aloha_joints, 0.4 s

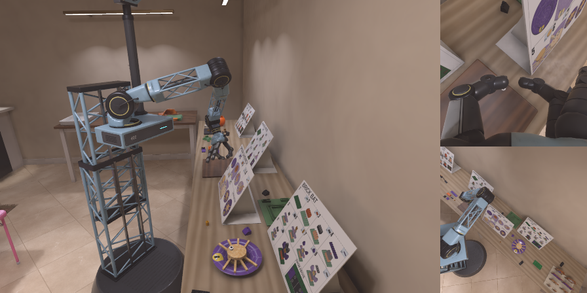R joints -37 71 48 111 87 -79 68, 359 494 142, 52 -26 -82, -30 -95 11, 18, tips 0 -22 158, 30 125 157, 0 19 160, -30 124 157. Torso joints 720. Base. Camera 1153 -839 792, -50 80 -34, 85 53 -2
[-0.638, 1.242, 0.831, 1.934, 1.516, -1.380, 1.182, 0.12, 0.000, -0.022, 0.158, 0.030, 0.125, 0.157, 0.000, 0.019, 0.160, -0.030, 0.124, 0.157, 0.720, 0.000, 0.000, 0.000]

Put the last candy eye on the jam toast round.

[-0.704, 1.363, 0.789, 1.822, 1.478, -1.364, 1.209, 0.12, 0.000, -0.022, 0.158, 0.030, 0.125, 0.157, 0.000, 0.019, 0.160, -0.030, 0.124, 0.157, 0.720, 0.000, 0.000, 0.000]
